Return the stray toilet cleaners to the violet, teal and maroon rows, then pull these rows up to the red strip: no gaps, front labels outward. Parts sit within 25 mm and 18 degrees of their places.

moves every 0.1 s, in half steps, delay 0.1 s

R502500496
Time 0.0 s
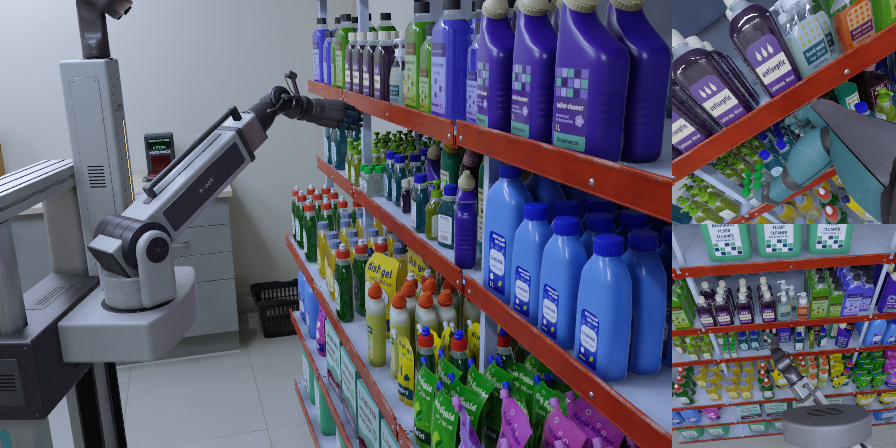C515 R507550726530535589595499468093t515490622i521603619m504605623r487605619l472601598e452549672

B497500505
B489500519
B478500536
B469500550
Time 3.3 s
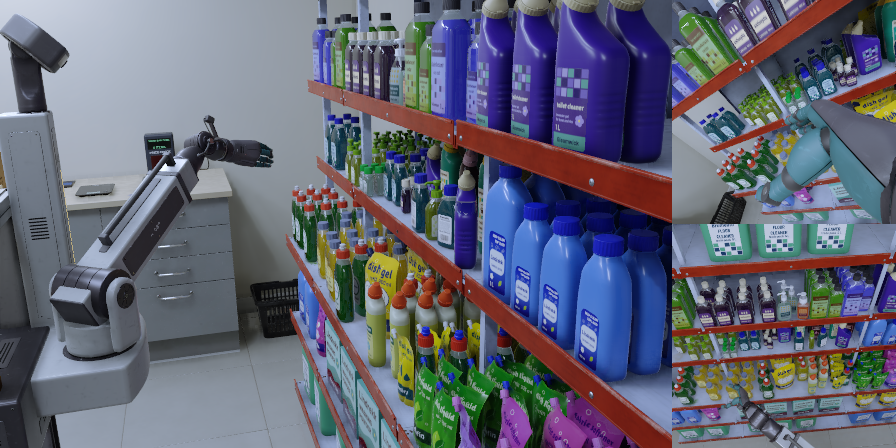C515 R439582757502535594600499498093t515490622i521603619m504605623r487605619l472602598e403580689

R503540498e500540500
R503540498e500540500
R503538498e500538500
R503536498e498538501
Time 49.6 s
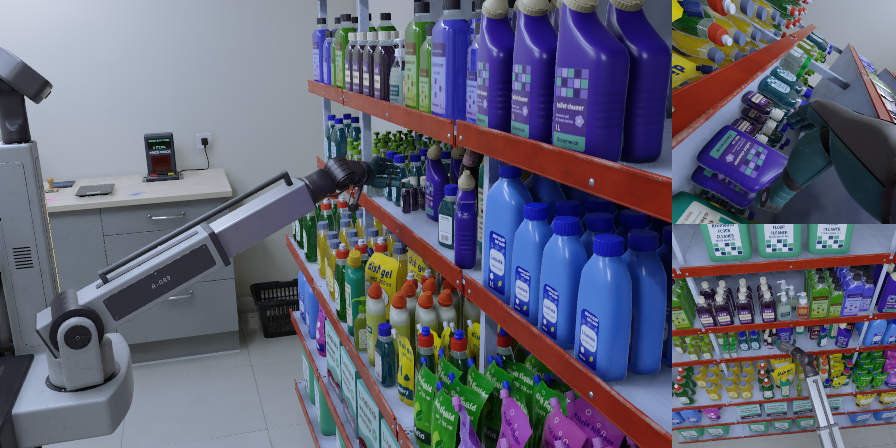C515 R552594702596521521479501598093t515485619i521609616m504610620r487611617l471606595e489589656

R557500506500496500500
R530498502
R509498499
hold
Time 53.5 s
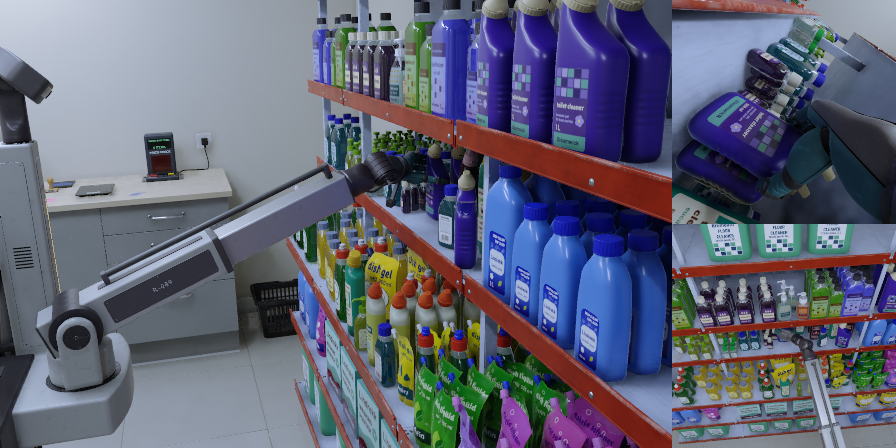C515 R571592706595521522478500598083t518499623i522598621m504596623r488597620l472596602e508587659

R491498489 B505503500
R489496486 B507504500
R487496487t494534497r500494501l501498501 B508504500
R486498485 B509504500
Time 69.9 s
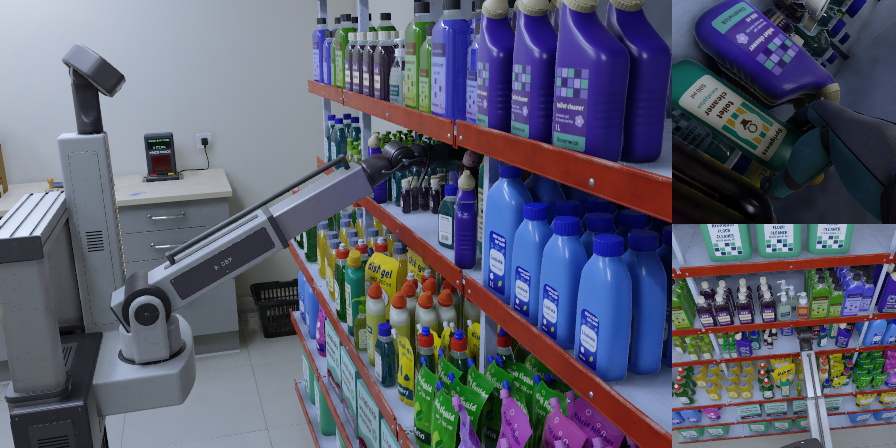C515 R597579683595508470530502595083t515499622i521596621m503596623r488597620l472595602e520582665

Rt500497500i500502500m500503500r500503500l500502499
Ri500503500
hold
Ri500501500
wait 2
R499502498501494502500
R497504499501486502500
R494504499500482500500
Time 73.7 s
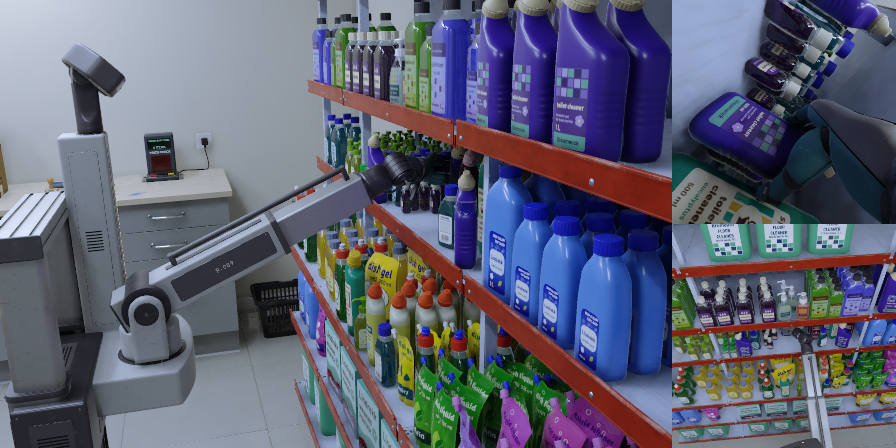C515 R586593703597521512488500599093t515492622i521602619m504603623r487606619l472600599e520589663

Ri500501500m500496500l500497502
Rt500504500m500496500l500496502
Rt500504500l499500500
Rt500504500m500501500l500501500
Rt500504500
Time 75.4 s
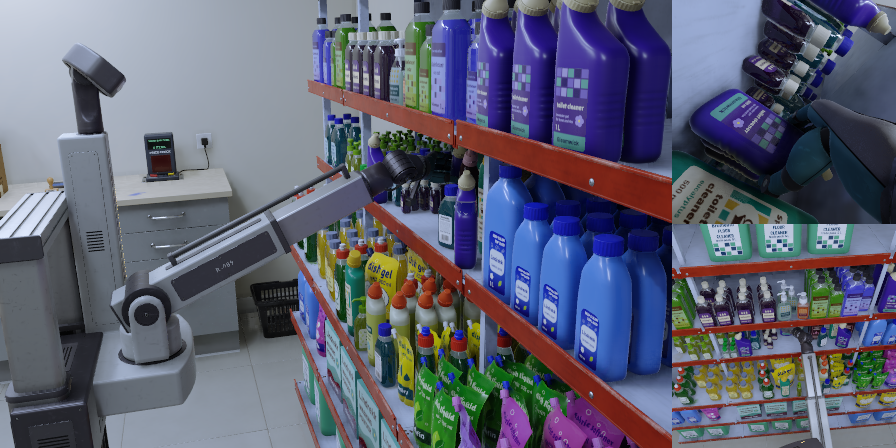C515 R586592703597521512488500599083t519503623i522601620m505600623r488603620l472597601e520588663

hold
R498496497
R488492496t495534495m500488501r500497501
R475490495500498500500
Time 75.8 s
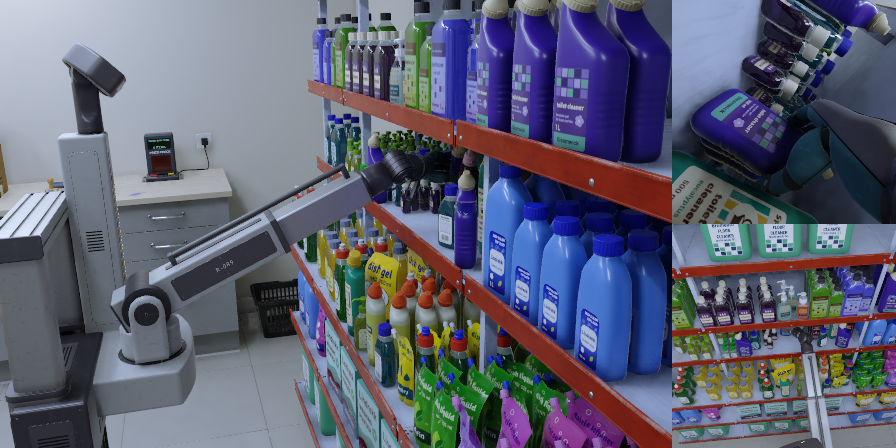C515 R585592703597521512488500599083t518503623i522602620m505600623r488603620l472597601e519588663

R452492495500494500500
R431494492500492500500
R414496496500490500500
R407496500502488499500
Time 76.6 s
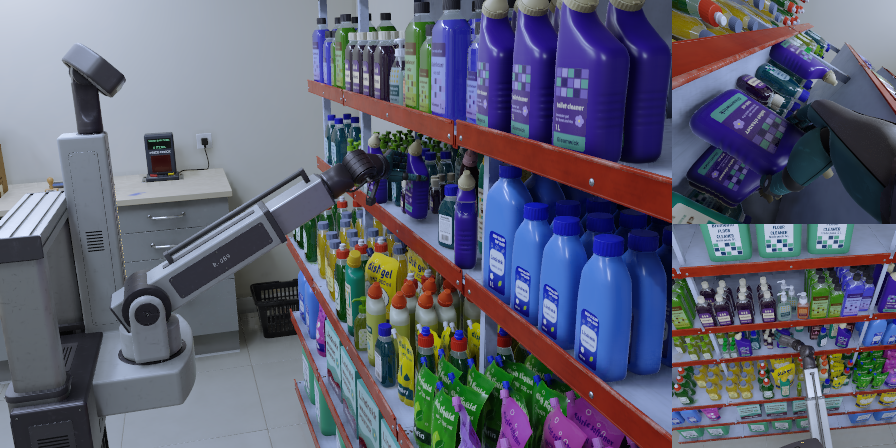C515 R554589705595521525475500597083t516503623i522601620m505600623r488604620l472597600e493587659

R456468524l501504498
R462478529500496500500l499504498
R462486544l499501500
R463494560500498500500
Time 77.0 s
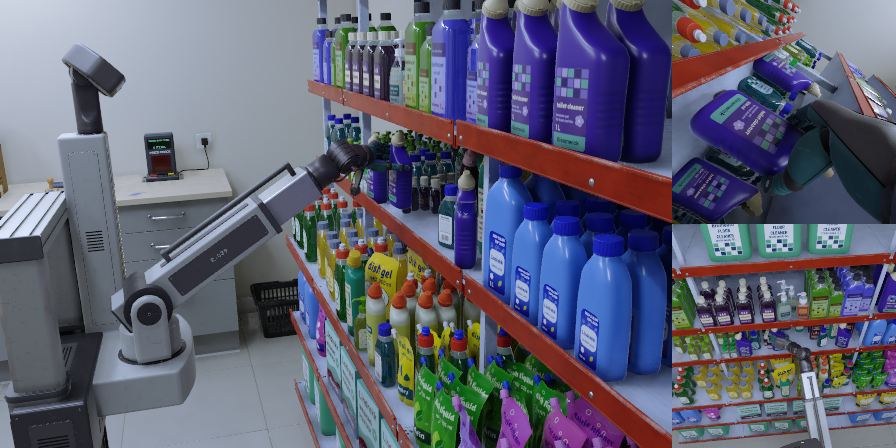C515 R543584714594521527472501596083t515503623i522601620m505601623r488604620l472601599e486583665

R470498574
R480498582
R491498578497500499500t498534495l500499501
R501500564497502499500
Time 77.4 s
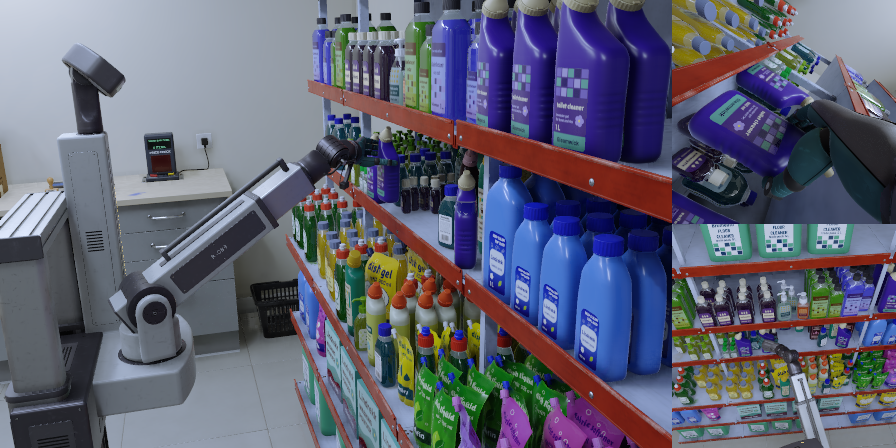C515 R539584730594521526473502596083t514503622i522601620m505600623r488604620l472601599e482582680

R507506543498502501500
R509514525500502500500
R507524510t499534495i499484503l500499501
R503530501500500500500
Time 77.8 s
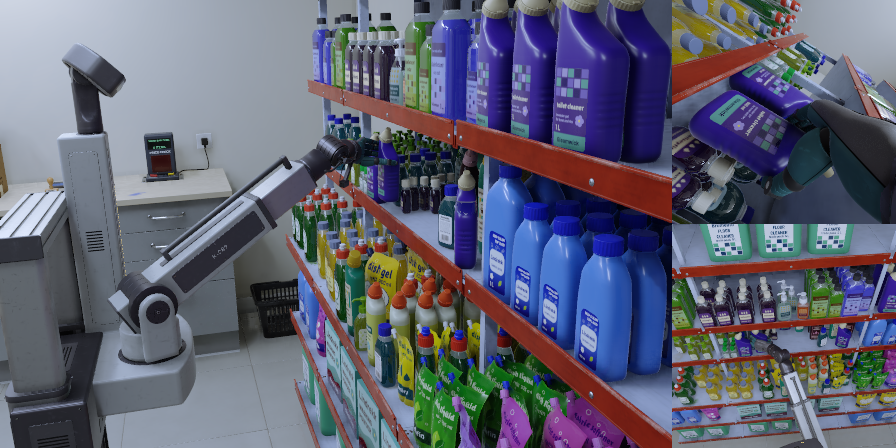C515 R540587737595521525474502597083t514503623i522601620m505600623r488604620l472600600e482585686

R501532497
R501526497
R501514497t499534495l500499501
R502504496t499526497i499487503m499490500r500497501
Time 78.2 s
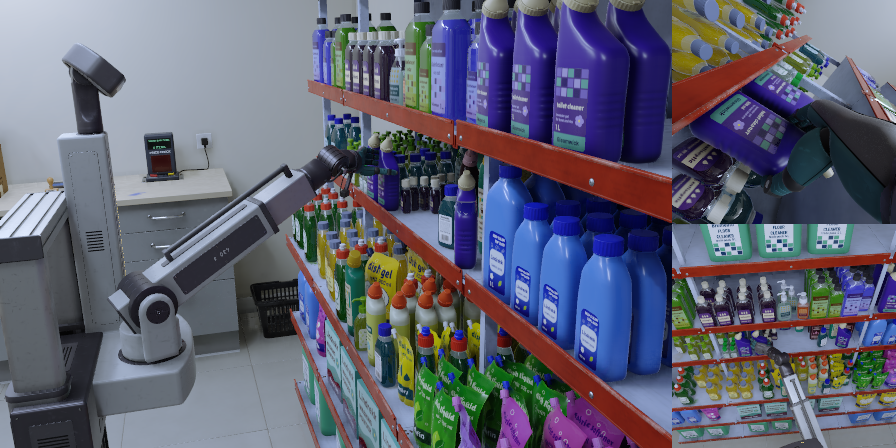C515 R540593737595521525474503597083t515503623i522601620m505600623r488604620l472599600e482590686

Rt500509500i500496501m500497500r500499500l500499500
Rt500499500i501500500m501500500r500501500l500501500
Ri501500500m501501501
Ri500501499m500501500r500501499l500502499
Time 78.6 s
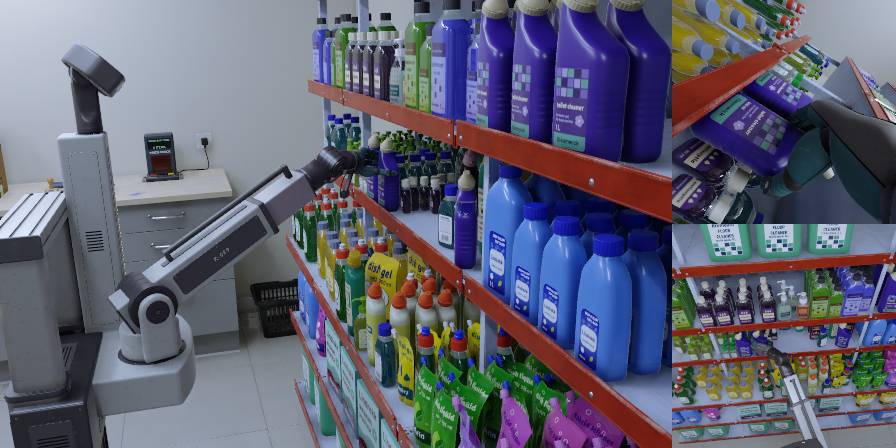C515 R540593737595521525474503597087t515500623i522602619m505601623r488606620l472599600e482590686

Rt500501500m500502500r500502499
Rt500499500i500504498m500503499r500503498l500503498
R502500499t500494500i500508496m500507498r500506497l500505497
Rt500490499i500508495m500507497r500506497l500504498
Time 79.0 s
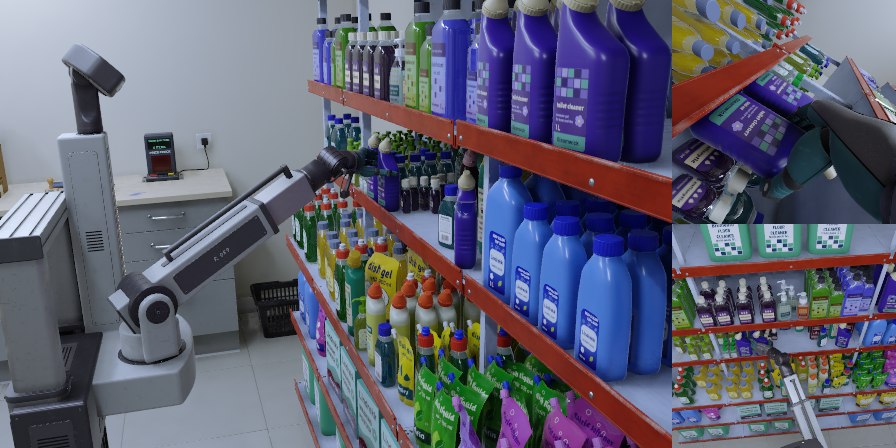C515 R540593737595521525474503597093t515496623i522606617m505606622r488610617l472603597e482590686

Rt500490499i499506497m499504498r500504498
Rt500495499i499506497m499500500r500501499
Rt500499500i499505498r500499500l500499501
Ri499505497m500498501r500498501l500498501
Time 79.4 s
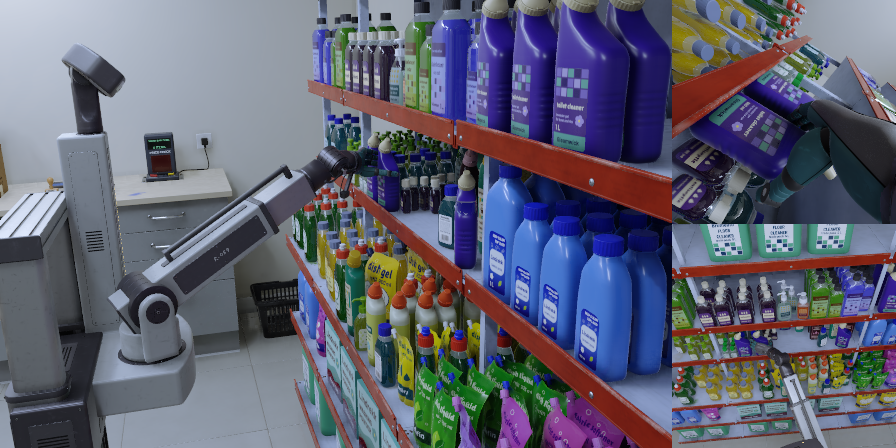C515 R540593737595521525474503597093t515489622i521610615m504608621r487612616l472604597e482590686

Rm500498501r500497502
Ri500505498m500497501r500497502
Rm500498501r500497502l500499501
Rr500497501
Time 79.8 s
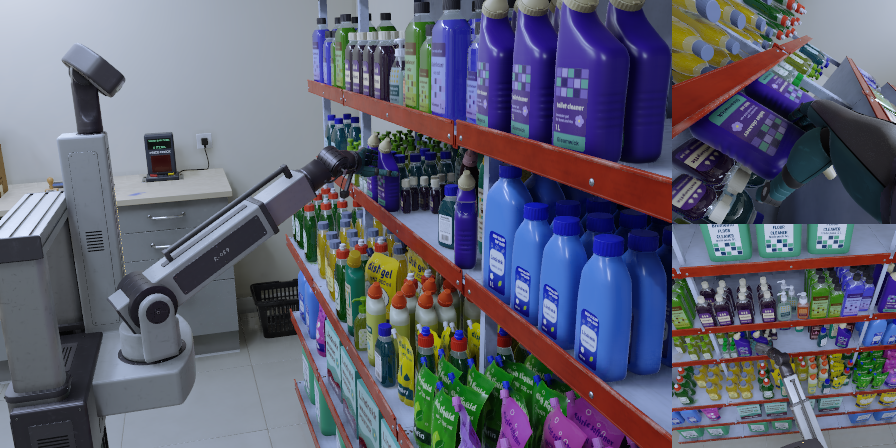C515 R540593737595521525474503597093t515490622i521614613m504605622r488608618l472602598e482590686

Rr500497501
Rr500498501
Ri500501499
hold
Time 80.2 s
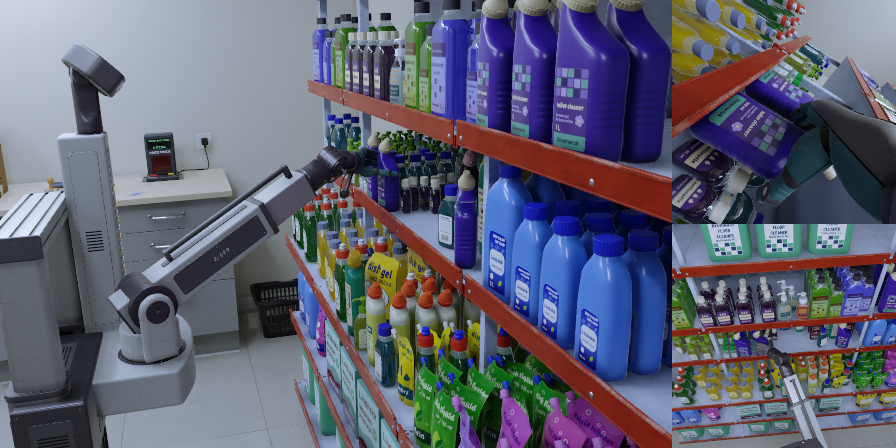C515 R540593737595521525474503597093t515490622i521614613m504605623r488606619l472601598e482590686

Ri500501500
hold
hold
R482496490500496500500
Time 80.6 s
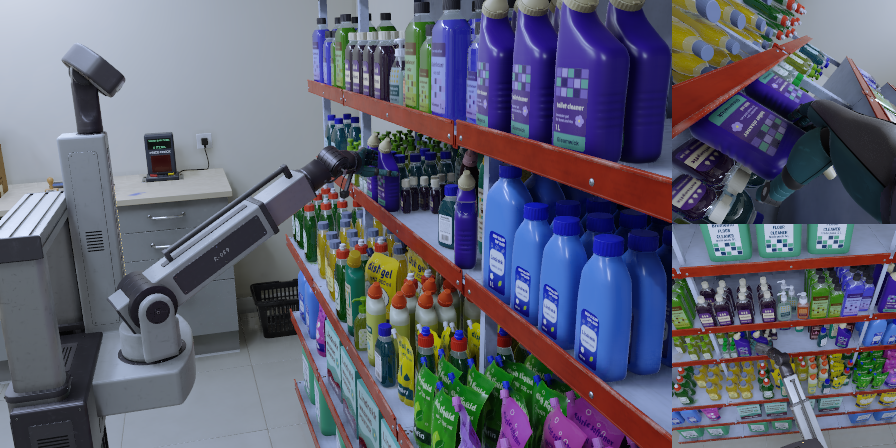C515 R540593737595521525474503597093t515490622i521613614m504605623r488606619l472601598e482590686

R463492476499492498500
R462490460500492500500i500501499
R473488448501494502500i500498501
R493484438i500496502
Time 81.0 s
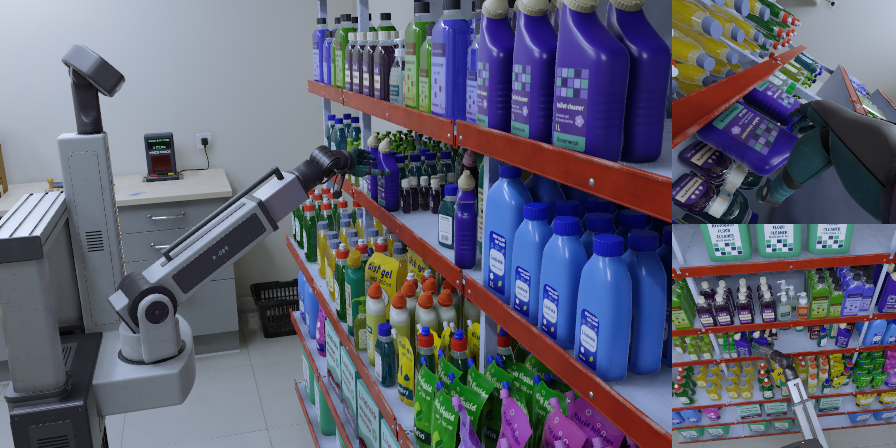C515 R532591728593521530469503595093t515490622i521613614m504605623r488606619l472601599e476589678

R513480432503500501500i500496502
R537478433503504501500i500496502
R559478436503510501500i500497502
R575482447503512501500i500497502
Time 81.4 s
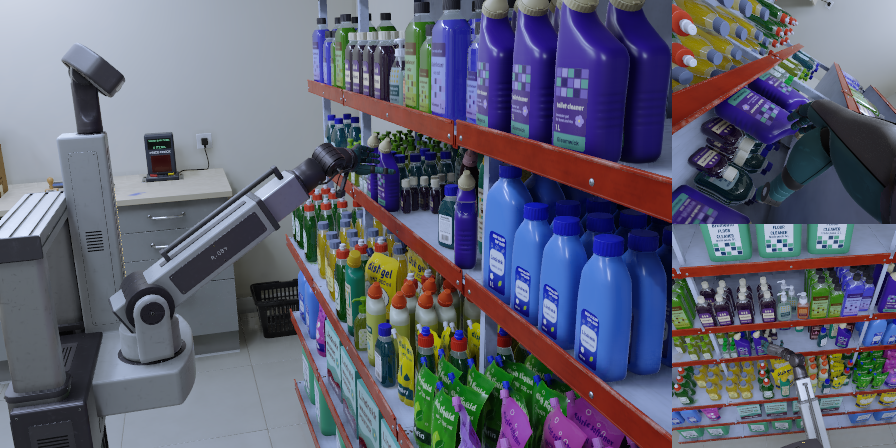C515 R541586713594521527473501596093t515490622i521609616m504605623r488606619l472601599e481585666

R585488459503514501500i500497501
R595496474500514500500i500497501
R598500486500512500500i500497501
R599504495500510500500i500497502
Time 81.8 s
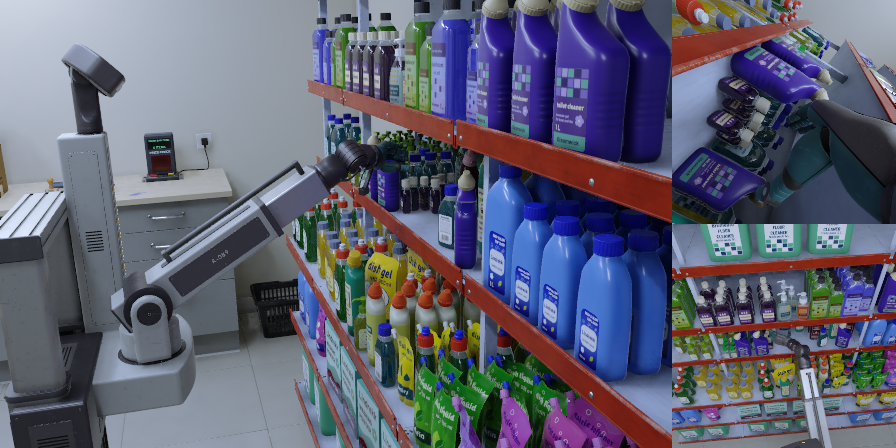C515 R559585709596521519480500598093t515490622i521605618m504605623r488606619l472601599e497583665

R598506503500508500500i500498501
R593508507500506500500
R585510507501506497500
R570510505
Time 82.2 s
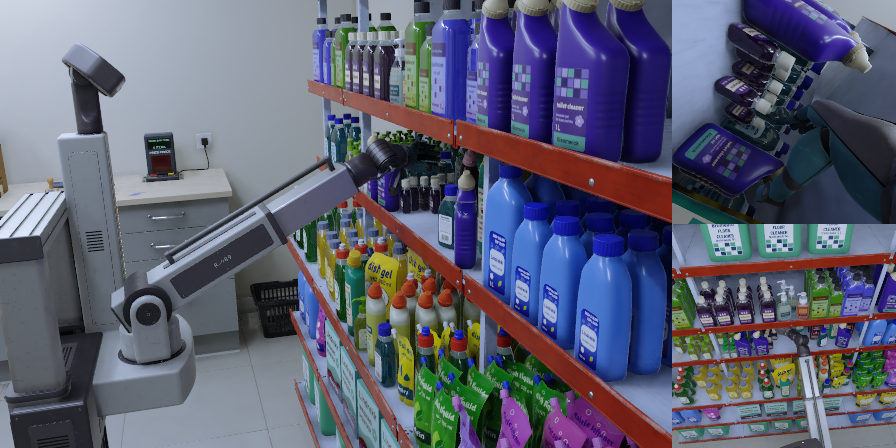C515 R582587710597521514486500599093t515490622i521604619m504605623r488606619l472601599e515583668

R554512503500502500500
R531506499
R511502498
hold
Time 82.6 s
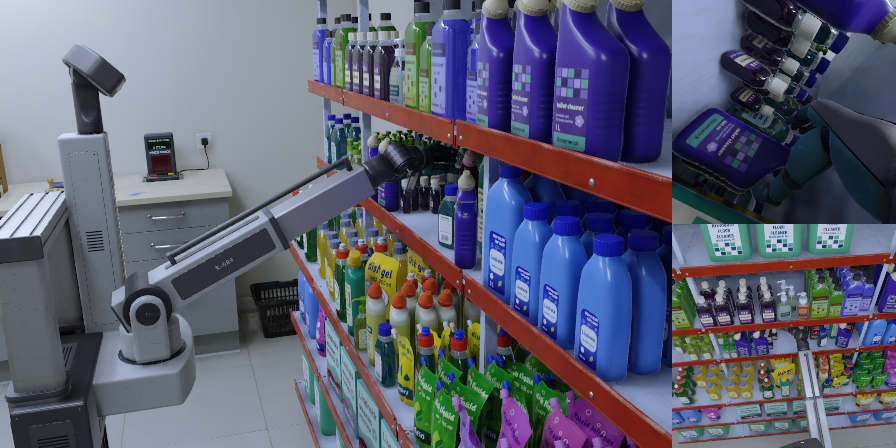C515 R587588710597521513486500599093t515490622i521604619m504605623r488606619l472601599e522584669

hold
R518508498500502500500
R536516496
R543518493500502500500
R541516493
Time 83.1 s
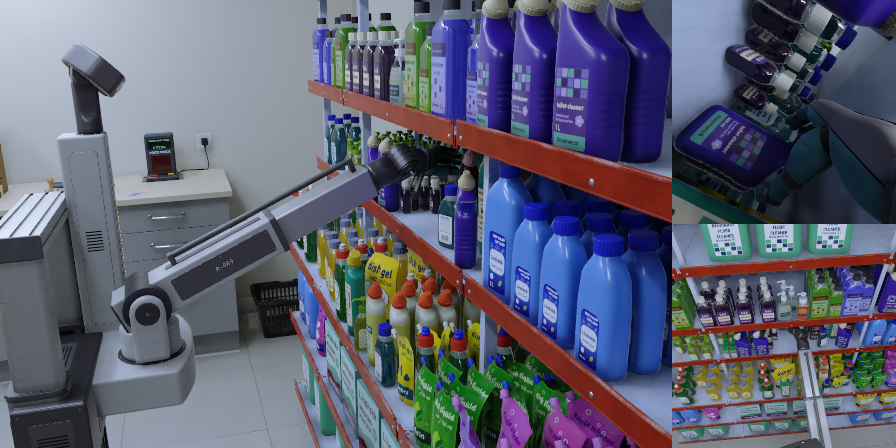C515 R592590710597521512487500599093t515490622i521604619m504605623r488606619l472601599e527587669

R534516494
R530514495
R518506495500502500500
hold
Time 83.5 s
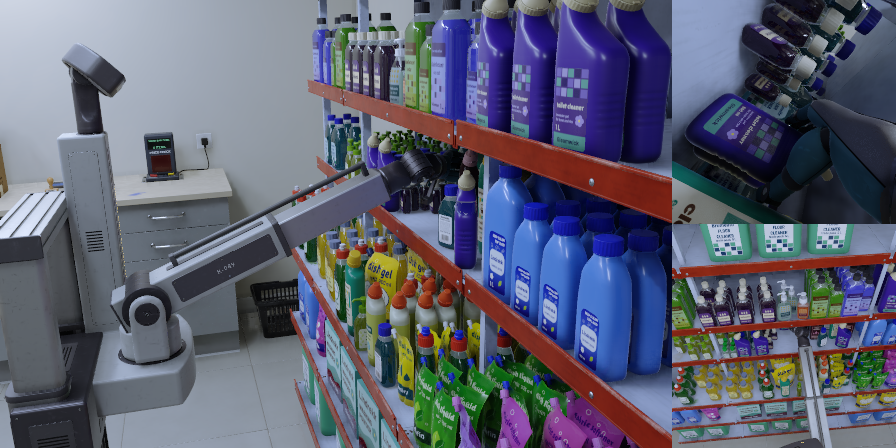C515 R599593709597521512488500599093t515490622i521604619m504605623r488606619l472601599e533589669

hold
R501500497
R501500497t500503500i500497501m500497500r500496500l500498501
Rt500504500i500496501m500496500r500495500l500497502
Rm500495500
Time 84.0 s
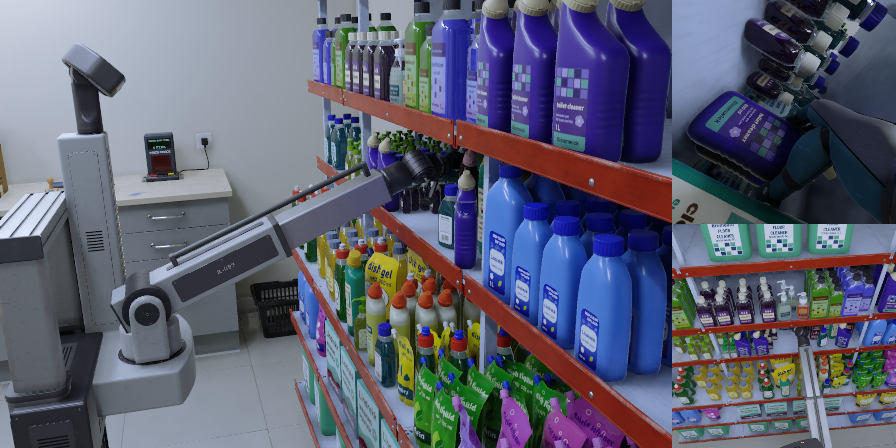C515 R599593709597521511489500599093t515492622i521602619m504604623r488604620l472600599e533589669

Rt500504500m500494501r500496500l500499500
Rt500504500i500504499m500494501r500495500l500498501
Rt500504500i500505498m500495500r500495500l500497502
Rt500501500m500501500r499500500l500498501
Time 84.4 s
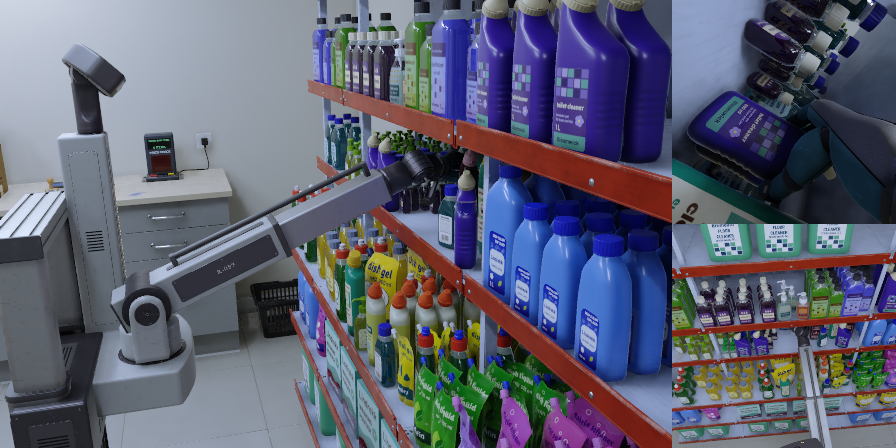C515 R599593709597521511488500599089t515496622i521604619m504598623r488598619l472597601e533589669

Rt500513501i500495501m500498500r500498500l500501500
Rt501527500i500488503m500494500r500496501l500499500
Rt501536498i500484503m500489500r501494501
R501496497t501533498r501492502l500499501
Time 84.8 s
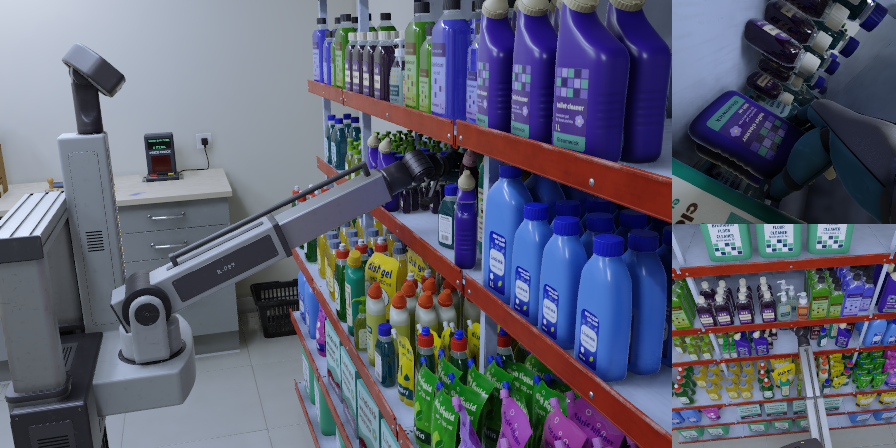C515 R599593709597521511489501599085t515499622i521600620m504599623r487599619l472598600e532589669

R501490497t501534497i500487503m501487500l500504498
R501488497
Rt498534497r500494501l499500500
Rt495533497i499486503l500499501
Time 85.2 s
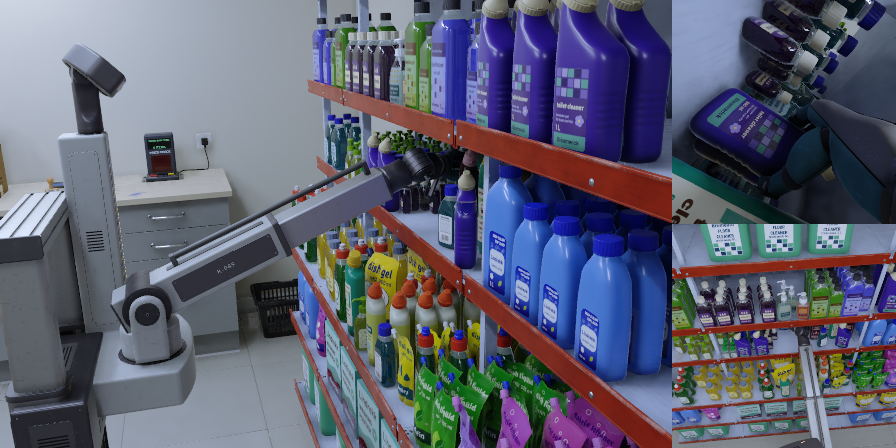C515 R599592709597521511489501599084t519500623i521600620m504598623r488598620l472601599e532587669

Rl500499500
hold
R494496499t494534496l500499500
R483492499
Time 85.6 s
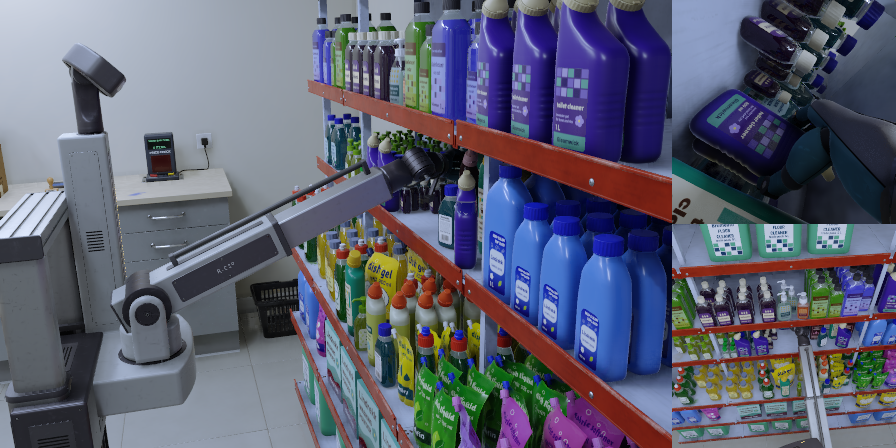C515 R599592709597521511489500599084t519500623i521600620m504597623r488598620l472600600e532587669

R461490495t493534496r501495501l500501499
R437492488l500504498
R419496478
R409496471
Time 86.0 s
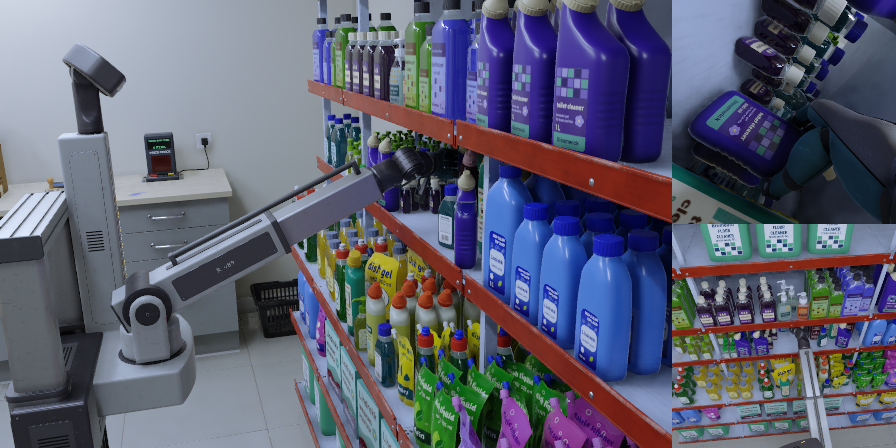C515 R589591707597521511489500599084t516499623i521599620m504597623r488598619l472602598e520587666

R405496471i499487502l500499500
R406498480
R411498491
R421498503i499489502l500502499
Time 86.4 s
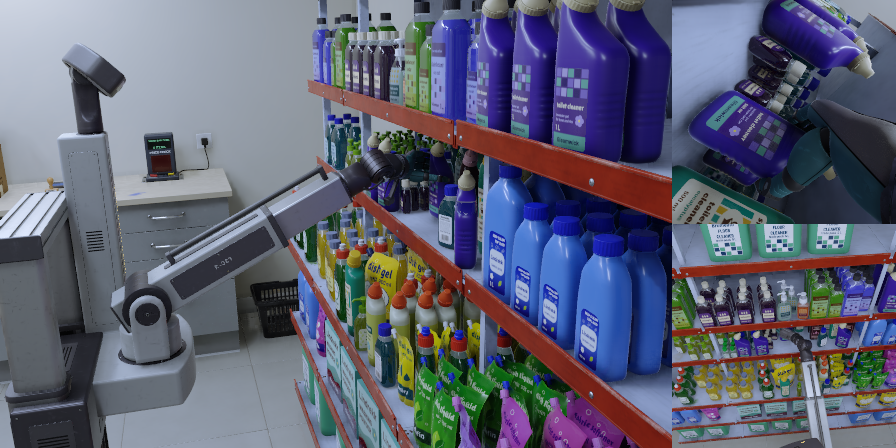C515 R568591702597521511489500599083t516499623i521598620m505597623r488599619l472601598e499588662

R436492511
R449484514498500501500
R456478521498502501500
R456468528498502501500
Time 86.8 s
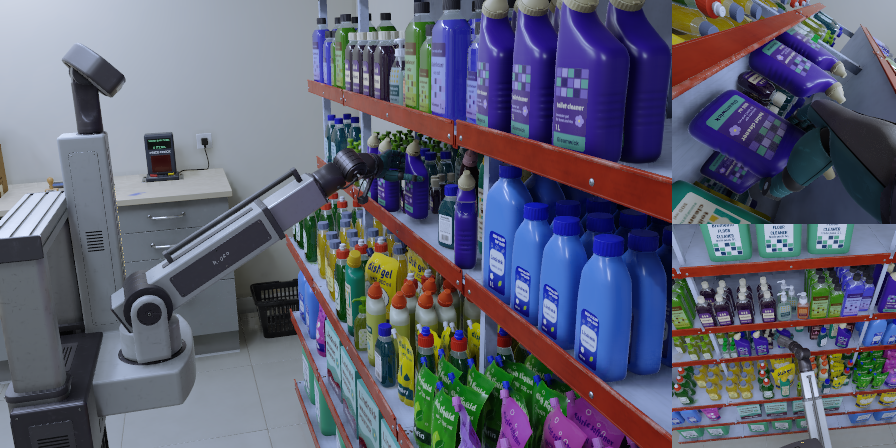C515 R554589705597521511489501599084t516500623i521599620m505598623r488599619l472603597e487586665

R460474531498502501500
R473490525
R486510516
R496526505500500500500
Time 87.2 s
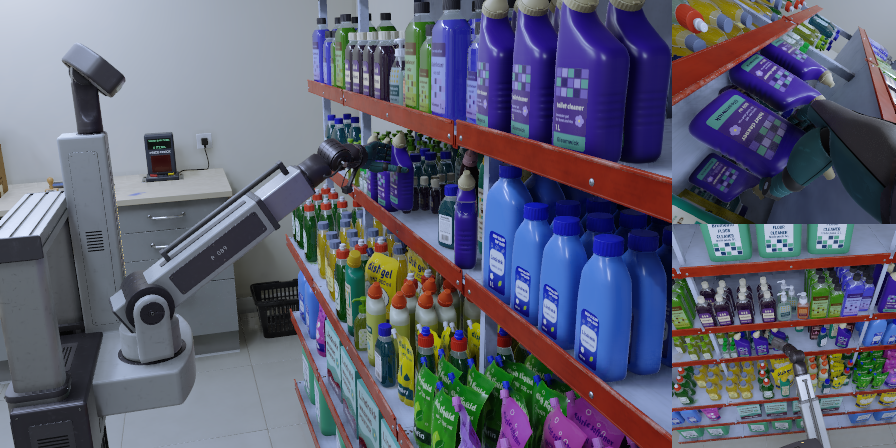C515 R546586711597522509490502600083t516500623i521599620m505598623r488599619l472604597e481585670

R501532497
R502530496
R501522497
hold
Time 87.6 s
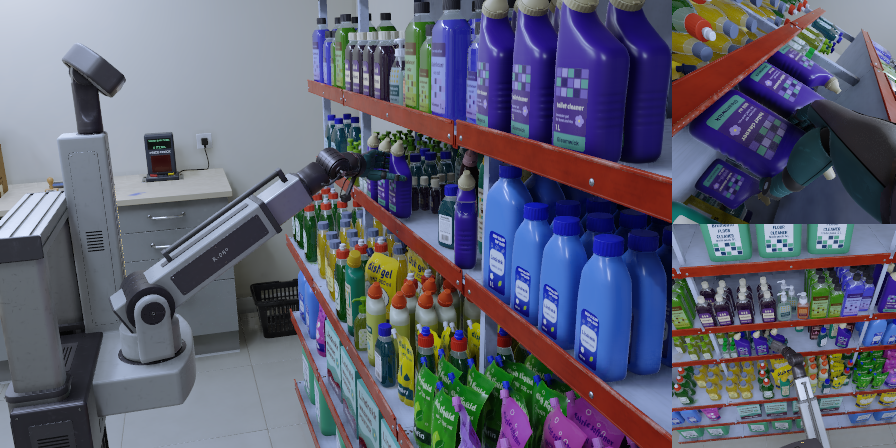C515 R546593711597522509490502600083t516500623i521599620m505598623r488599619l472604597e481590670

R501502497t498517500i500494502m500494501r500496501
Rt501500500i501500500m501500500r501500500
Rt501500500i500501500m500501500r500501500l500501500
Rt501500500i500502499l500501499
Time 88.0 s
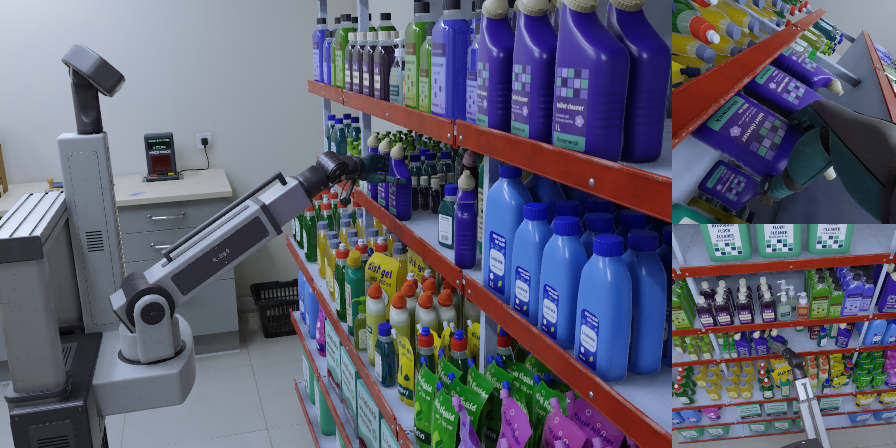C515 R545593711597521509490502600087t516498623i522600620m505598623r488599619l472604597e481591670

Rt500501500i500504498m500501500r500502500l500502499
Rt500501501i500501499m500502500
Rt500497500i500506497m500505500r500501501l500504497
Rt500492499i500506496m500506499r500501501l500504497
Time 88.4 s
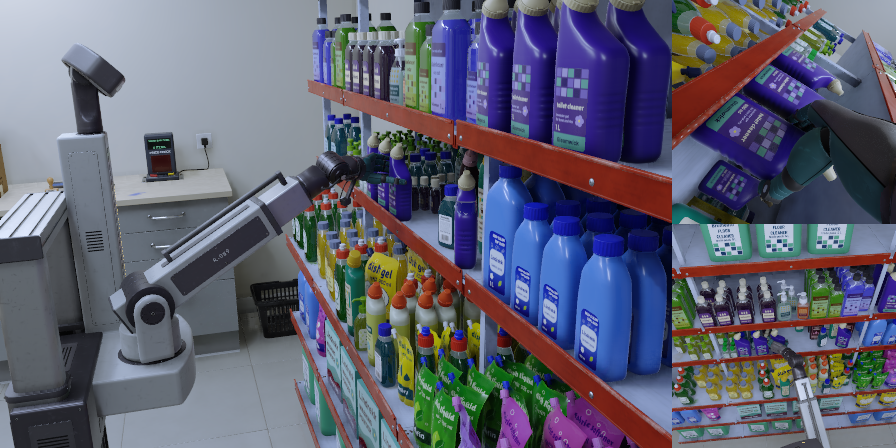C515 R546593711597522509490502600091t516496622i521603619m505600623r488601619l472605596e481591670

Rt500491499m500505500r499502500
Rt499495500i500507497r499504499
Rt499500500i500507497l500499501
Ri500507497
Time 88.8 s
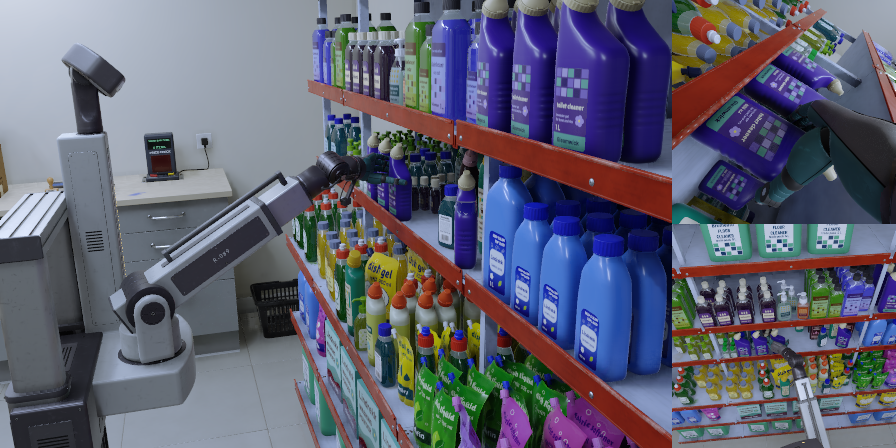C515 R546594711597522509490502600093t515488622i521609616m504606623r488605619l472609593e481591670

Ri500506497l500497502
hold
Rl499497502
hold
